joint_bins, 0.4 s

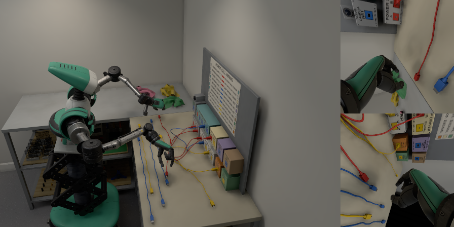R joints 112 75 -103 110 37 -85 31, 538 -472 112, -10 -69 -71, 99 -14 0, 18, tips 15 24 124, 15 70 126, 6 44 74, -10 40 66, -21 39 59. L joints 122 37 -120 104 45 -78 48, 614 219 84, 17 68 -71, -97 24 -1, 17, tips 15 -25 125, 15 -70 125, 6 -43 74, -10 -40 66, -22 -39 59. Torso joints 190. Base. Camera 327 -1653 1091, 17 86 -48, 98 -20 -1

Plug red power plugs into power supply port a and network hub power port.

104 121 121 127 110 137 154 46 128 128 128 128 128 128 128 128 128 128 128 128 128 128 128 110 113 128 105 131 109 150 44 128 128 128 128 128 128 128 128 128 128 128 128 128 128 128 128 128 128 128
